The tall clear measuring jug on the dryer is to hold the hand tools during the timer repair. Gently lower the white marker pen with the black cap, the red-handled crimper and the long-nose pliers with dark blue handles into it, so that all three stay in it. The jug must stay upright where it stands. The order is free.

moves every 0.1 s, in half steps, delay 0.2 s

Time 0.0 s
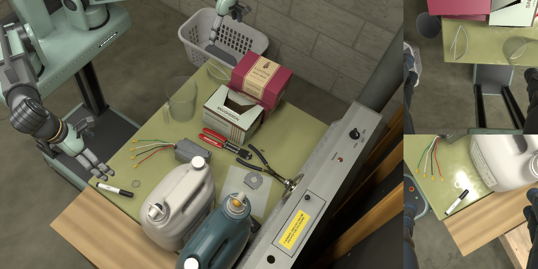C559 R433733372542590510546489412126t500425646i512574647m488574647e396689385 L523734493501600500441500420126t500575645i512426647m488426647e502683502

R500498500 L500498500
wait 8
R500500500500498500500t500501500i500499500m500499500
R500512500496492498500t500512500i500488500m500488500
R499524498490482497500
R499540498484472495500t500510499i500490499m500490499
R499548498480464493500t500507499i500490499m500490499
R499554498477460493500t500506500i500489500m500489500
R499556498477456493500t500506500i500488500m500488500
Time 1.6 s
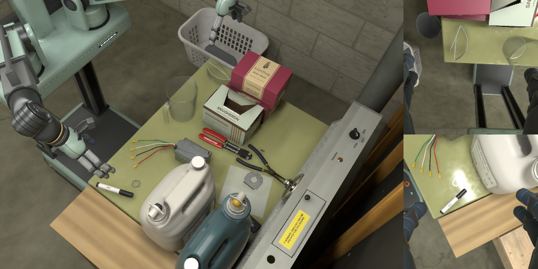C559 R433738372543590510554483417105t500438646i512560647m488560647e396692386 L523734493501600500440500420126t500575645i512426647m488426647e502683502

R497556500477456493500t500506500i500488498m500488498
R496558501474456492500t500507500i500488494m500488494
R496558501474456492500t500508500i500487488m500487488
R494558502474456492500t500509499i500488486m500488486
R494556502475456494500t500509495i500489490m500489490
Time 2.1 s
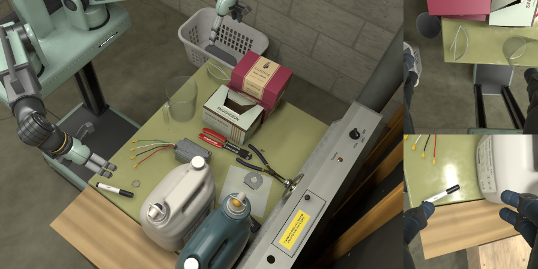C559 R432750372545589508575467444072t500449646i512538640m488538640e393704388 L523734493501600500440500420126t500575645i512426647m488426647e502683502

R494554502474458495500t500509491i500490495m500490495
R492554503474458495500t500510488i500492499m500492499
R494554505474458495500t500512489
R492554506474456495500t500510493
R492552506474456495500t500507497
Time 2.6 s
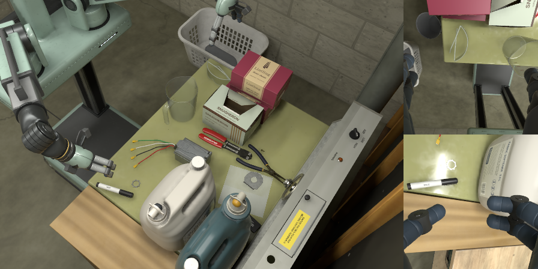C559 R431762372547588506586456475040t500466633i512523631m488523631e391714390 L523734493501600500440500420126t500575645i512426647m488426647e502683502

R490552507472458496500t500505499
R489552508472458496500t500505500
R489550508472458496500
R489550508472458496500
R487550510472458496500
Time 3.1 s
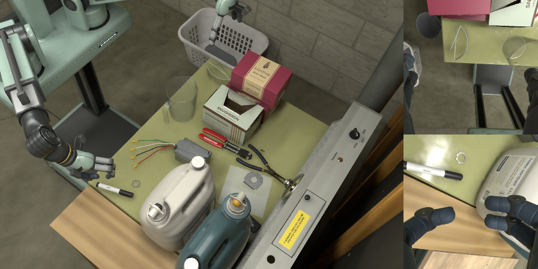C559 R430771373548588504587452506030t500475630i512523631m488523631e389721392 L523734493501600500440500420126t500575645i512426647m488426647e502683502

R488550511473458498500
R487548512472458499500
R487546512472456499500
R485546514472458499500
R485546514472458499500
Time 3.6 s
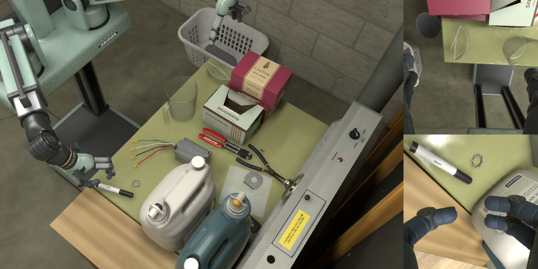C559 R427782375549587501578455543029t500476630i512523631m488523631e386731397 L523734493501600500440500420126t500575645i512426647m488426647e502683502

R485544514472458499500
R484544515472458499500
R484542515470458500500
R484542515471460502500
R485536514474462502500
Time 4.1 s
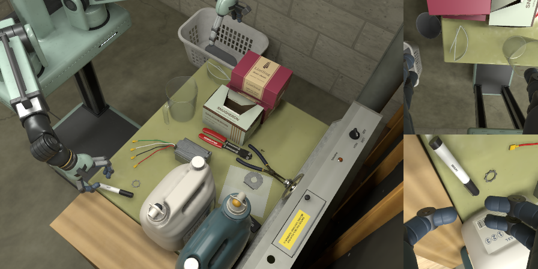C559 R424792378550587498561466571029t500476630i512523631m488523631e382739401 L523734493501600500440500420126t500575645i512426647m488426647e502683502

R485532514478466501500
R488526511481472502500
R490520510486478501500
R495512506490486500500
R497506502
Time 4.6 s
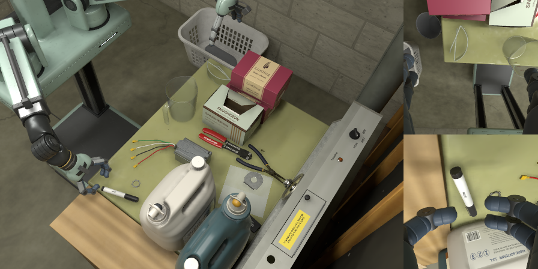C559 R422798381550587496543479588029t500476630i512523631m488523631e380744405 L523734493501600500440500420126t500575645i512426647m488426647e502683502

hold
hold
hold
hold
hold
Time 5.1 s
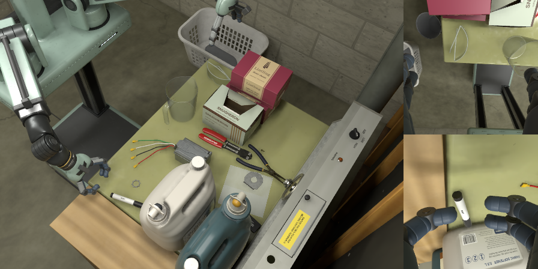C559 R421799381550586496541481589029t500476630i512523631m488523631e379745406 L523734493501600500440500420126t500575645i512426647m488426647e502683502

R502500499499502498500
R513508490497508490500
R524516482495516481500
R535524473492522473500
R539526468491526469500
R537528469491524469500
R534526472491524472500
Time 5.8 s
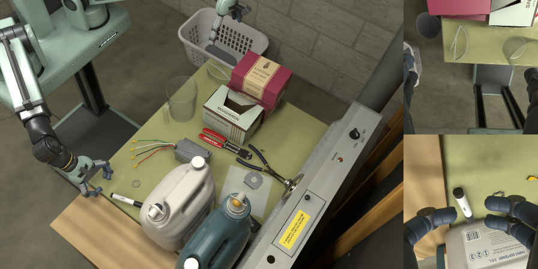C559 R425802378558581489546479586029t500476630i512523631m488523631e379750407 L523734493501600500440500420126t500575645i512426647m488426647e502683502

R527524477493520478500
R521524481494516482500
R513526488
R506530495
R502528499
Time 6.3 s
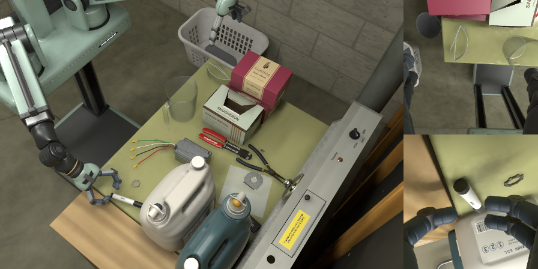C559 R432807372568569476554475580029t500476630i512523631m488523631e379759408 L523734493501600500440500420126t500575645i512426647m488426647e502683502

R500526500
R500516500
hold
hold
hold
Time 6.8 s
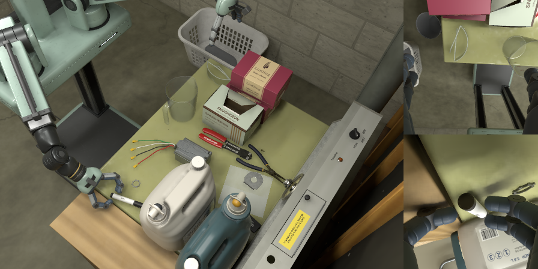C559 R432812372569568475554474580029t500477630i512522631m488523631e379763408 L523734493501600500440500420126t500575645i512426647m488426647e502683502

Rt500504500i500495500m500495500
hold
Ri500495500m500495500
Rt500503500i500495500m500495500
Rt500503500i500495500m500495500
Rt500503500i500495500m500495500
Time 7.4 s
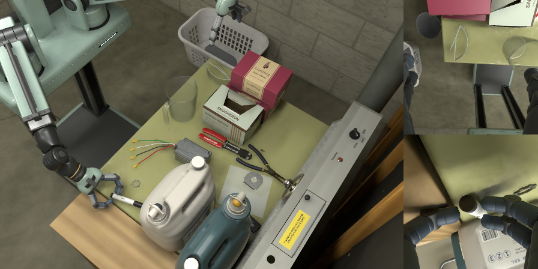C559 R432812372569568475554475580021t500480630i512518631m488518631e379763408 L523734493501600500440500420126t500575645i512426647m488426647e502683502

Rt500504500i500495500m500495500
R500498500t500504500i500495500m500495500
Rt500499500i500500499m500495500
Rt500503497i500497498m500497498
Rt500511492i500491494m500493495
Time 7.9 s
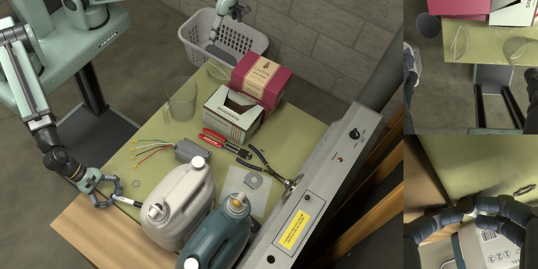C559 R432812372569568475554474580011t500484631i512512632m488511631e379763408 L523734493501600500440500420126t500575645i512426647m488426647e502683502

Rt500512493
Ri500489495m500494497
Rt500507497i500489496m500498500
Ri500489495
Rt500508496i500487494m500499500
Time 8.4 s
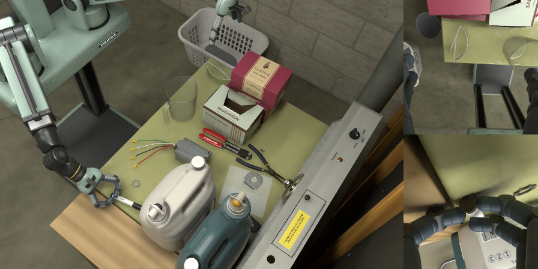C559 R432812372569568475554474580006t500486629i512514631m488504627e379763408 L523734493501600500440500420126t500575645i512426647m488426647e502683502

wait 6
R500498500
R500494500
R500492500
R500488500
R500488500
